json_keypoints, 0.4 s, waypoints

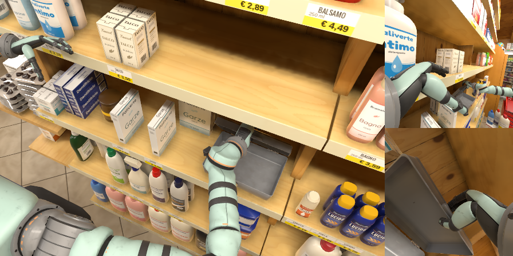R 559 -478 194, 63 -29 -72, 75 -1 66, 18, tips 13 23 103, 17 54 104, 3 54 104. L 363 41 424, -20 -87 -45, -83 39 -39, 81, tips 13 10 103, 18 -89 104, 3 -89 105. Camera -46 -558 948, 56 27 -79, 44 -90 0
{"right": {"points": [483.4, -443.1, 279.8, 545.2, -477.5, 181.0, 573.6, -477.9, 206.2], "thumb": [13.2, 23.2, 103.0], "index": [17.1, 53.7, 104.5], "middle": [3.4, 53.9, 104.1]}, "left": {"points": [386.5, 145.8, 478.5, 321.3, 61.1, 404.3, 404.9, 21.7, 444.1], "thumb": [12.7, 10.3, 103.3], "index": [17.8, -89.0, 104.3], "middle": [3.4, -89.4, 105.3]}}

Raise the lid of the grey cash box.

{"right": {"points": [559.7, -451.0, 294.8, 607.7, -478.2, 184.9, 650.8, -478.8, 217.0], "thumb": [13.6, 13.1, 104.0], "index": [17.1, 64.2, 105.5], "middle": [3.4, 64.5, 105.2]}, "left": {"points": [387.3, 146.2, 478.4, 322.1, 61.4, 404.4, 405.6, 22.0, 444.2]}}
